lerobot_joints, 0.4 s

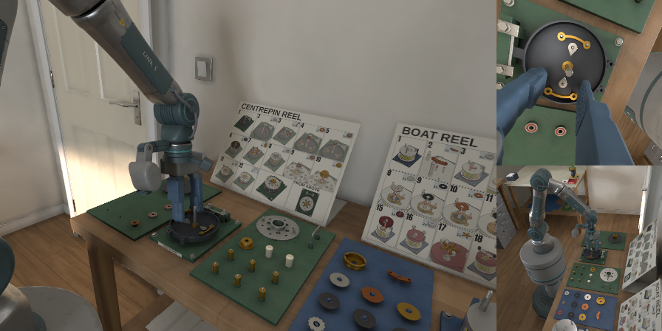R joints 53 13 124 -10 50 -82, 240 -328 55, -17 1 -99, -58 81 11, 46. Torso joints 75. Base. Camera -368 -244 431, 86 -35 -37, -35 -93 7
{"j1.pos": 52.9, "j2.pos": 13.0, "j3.pos": 124.0, "j4.pos": -9.5, "j5.pos": 49.9, "j6.pos": -82.4, "grip.pos": 51, "t1.pos": 75.0, "forward.pos": 0.0, "left.pos": 0.0, "turn_left.pos": 0.0}

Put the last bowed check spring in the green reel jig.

{"j1.pos": 52.6, "j2.pos": 13.3, "j3.pos": 124.6, "j4.pos": -10.2, "j5.pos": 48.7, "j6.pos": -80.9, "grip.pos": 49, "t1.pos": 75.0, "forward.pos": 0.0, "left.pos": 0.1, "turn_left.pos": 0.0}
